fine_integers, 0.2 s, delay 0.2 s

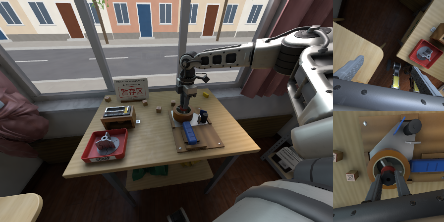R 489 -306 92, 0 0 -100, -99 11 0, 29. L 480 302 272, 0 0 -100, 0 -100 0, 110. Base. Head -25 40. Camera 117 -36 427, 70 -32 -64, -42 -91 0
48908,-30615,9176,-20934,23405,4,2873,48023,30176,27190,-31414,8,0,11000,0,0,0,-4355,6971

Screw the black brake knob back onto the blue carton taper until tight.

48947,-30523,9177,-20765,23550,6,3999,48032,30200,27172,-31417,7,3,11000,0,2,0,-4351,6972
